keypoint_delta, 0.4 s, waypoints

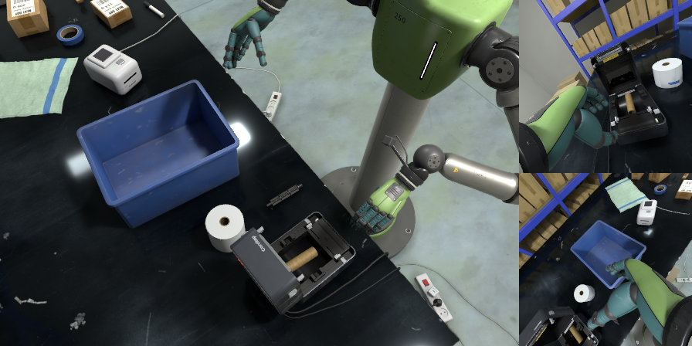R -58 744 781, -6 64 -76, -79 43 43, 96, tips 15 -12 123, 21 106 124, 4 106 125, -13 107 122, -28 104 102. L 248 1022 493, -38 92 -9, 62 32 71, 54, tips 15 -13 124, 21 -81 125, 4 -81 126, -12 -82 122, -27 -84 109. Camera 1225, -2 85 52, 100 3 0

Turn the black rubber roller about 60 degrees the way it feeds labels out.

L465569551525504455510495476t500501500i500500500m500500499r500500500
